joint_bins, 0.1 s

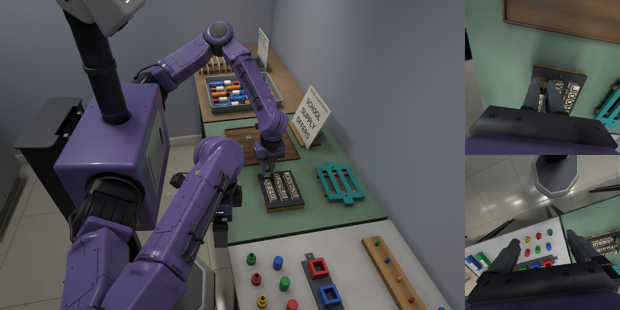R joints 146 67 63 142 86 111 -146, 298 -199 236, 0 0 -100, 0 100 0, 94. L joints 121 31 50 110 -50 -72 1, 459 122 74, 0 0 -100, 99 13 0, 17. Torso joints 754. Base. Camera 307 -588 819, 3 73 -69, 100 -3 1

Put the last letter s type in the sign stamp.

128 128 128 128 128 128 128 255 128 128 128 128 128 128 128 30 128 128 128 128
